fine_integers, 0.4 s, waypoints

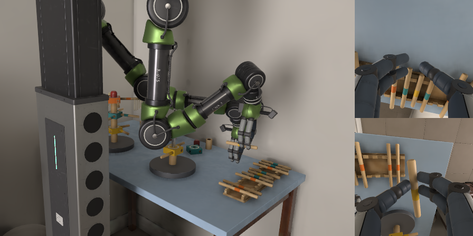R 302 -394 217, -17 -4 -99, -96 -20 17, 8, tips 0 -12 144, 12 12 146, -12 12 146. L 474 -253 77, -6 -1 -100, 99 16 -6, 15, tips 0 17 145, 12 -16 146, -12 -16 147. Base. Camera -630 -944 582, 70 66 -26, 69 -72 4
30197,-39406,21727,23308,-18937,-1599,763,0,-1237,14414,1152,1224,14621,-1151,1248,14620,47401,-25259,7738,-20135,-23597,808,1544,0,1690,14550,1152,-1572,14649,-1151,-1557,14674,0,0,0

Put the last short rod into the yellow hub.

30733,-39784,21415,23305,-18929,-1696,0,0,-678,14186,1152,722,14421,-1152,746,14419,47859,-25590,7413,-20089,-23550,814,1585,0,1713,14557,1151,-1597,14680,-1151,-1590,14703,5302,-3836,-921
